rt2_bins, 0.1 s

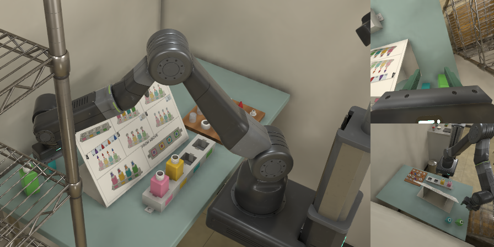R 568 303 158, 0 -1 -100, 28 96 -1, 62. Base. Camera -210 1024 1242, 35 -67 -65, -86 -51 6

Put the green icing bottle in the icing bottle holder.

0 146 129 126 128 127 124 112 128 128 128
